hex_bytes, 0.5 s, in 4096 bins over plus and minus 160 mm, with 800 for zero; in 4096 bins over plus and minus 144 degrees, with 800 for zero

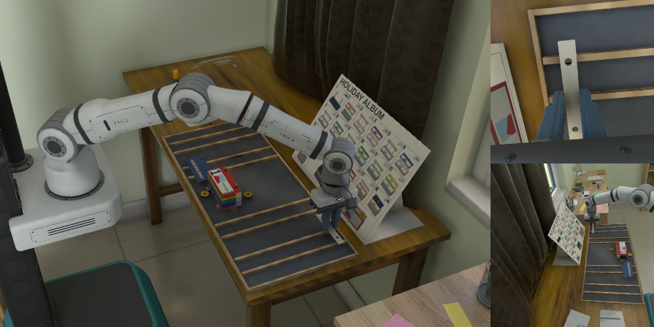R 229 1063 1143, -1 100 0, -92 0 -40, 15. Camera 1112, 0 60 80, 100 -1 0

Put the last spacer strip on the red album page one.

36FB156D2800800800FFA
